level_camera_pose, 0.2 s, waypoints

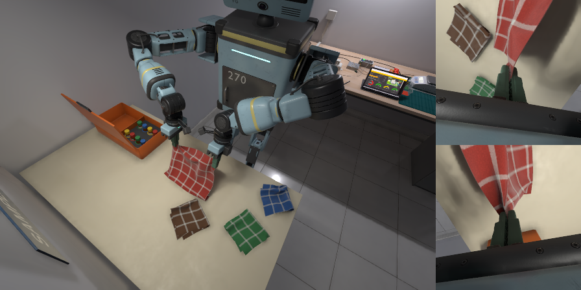R -154 667 601, -6 100 -6, -54 -8 -84, 2. L 26 663 487, -15 96 -23, 53 28 80, 2. Base. Camera 831, 4 74 67, 100 -6 0
R462667400494600494446492416002 L507666372485596477553528580002 B500500500

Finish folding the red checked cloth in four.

R465672406495600494446492416001 L510671377482594472551533579000
